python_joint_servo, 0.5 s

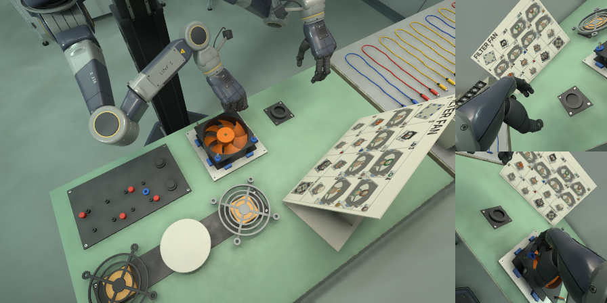R joints -1 68 -77 107 35 -99 73, 380 103 79, 0 0 -100, 94 35 0, 6, tips 18 32 106, 18 61 108, 6 44 68, -10 42 60, -22 40 54. L joints 77 58 -52 117 59 -99 15, 423 350 146, 1 0 -100, -100 0 -1, 62, tips 15 -8 124, 23 -85 125, 6 -85 125, -10 -40 66, -22 -39 60. Torso joints 549. Base. Camera 785 -153 680, -40 24 -88, 51 86 0
right.servo_j([-0.018, 1.193, -1.348, 1.868, 0.604, -1.736, 1.271])
right.gripper.move(0.006)
right.move_thumb(0.018, 0.032, 0.106)
right.move_index(0.018, 0.061, 0.108)
right.move_middle(0.006, 0.044, 0.068)
right.move_ring(-0.010, 0.042, 0.060)
right.move_little(-0.022, 0.040, 0.054)
left.servo_j([1.348, 1.015, -0.899, 2.051, 1.024, -1.736, 0.257])
left.gripper.move(0.062)
left.move_thumb(0.015, -0.008, 0.124)
left.move_index(0.023, -0.085, 0.125)
left.move_middle(0.006, -0.085, 0.125)
left.move_ring(-0.010, -0.040, 0.066)
left.move_little(-0.022, -0.039, 0.060)
torso.move(0.549)
base.move(0.000, 0.000, 0.000)

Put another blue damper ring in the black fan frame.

right.servo_j([0.002, 1.132, -1.410, 1.856, 0.537, -1.687, 1.284])
right.gripper.move(0.003)
right.move_thumb(0.017, 0.033, 0.106)
right.move_index(0.018, 0.059, 0.108)
right.move_middle(0.007, 0.044, 0.068)
right.move_ring(-0.010, 0.042, 0.061)
right.move_little(-0.021, 0.040, 0.054)
left.move_little(-0.022, -0.039, 0.059)
